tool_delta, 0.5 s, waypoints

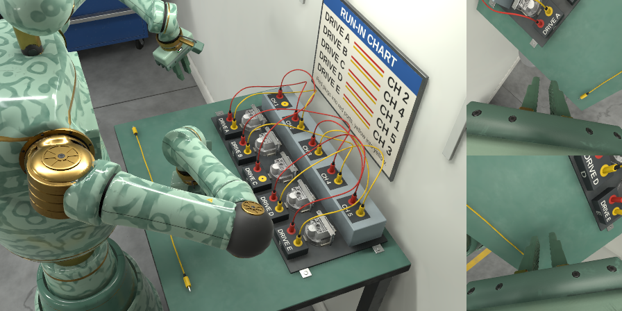R -56 937 744, 21 98 -4, 98 -21 -4, 18. L -137 841 1160, 17 96 23, -64 29 -71, 18. Base. Camera 1052, 0 71 70, 100 0 0

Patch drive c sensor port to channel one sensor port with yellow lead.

R416455522507451461500 L439628568491455550500
